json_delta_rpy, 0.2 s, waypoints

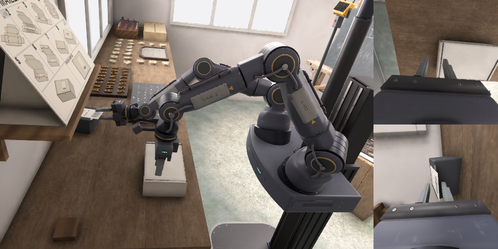R 833 -285 931, 96 -17 -21, -21 3 -98, 29. L 573 150 998, 9 0 -100, -1 -100 0, 36. Base. Camera 620 831 1584, -15 -84 -52, -99 10 12

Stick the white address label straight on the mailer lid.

{"right": {"position": {"x": 0.3, "y": 0.0, "z": -0.1}, "rotation": {"roll": 0.0, "pitch": -0.2, "yaw": 0.1}, "grip": 0.00}, "left": {"position": {"x": -0.5, "y": -0.1, "z": -0.6}, "rotation": {"roll": 0.0, "pitch": -0.1, "yaw": -0.2}}, "base": {"forward": 0.8, "left": -0.4, "turn_left": 0.0}}
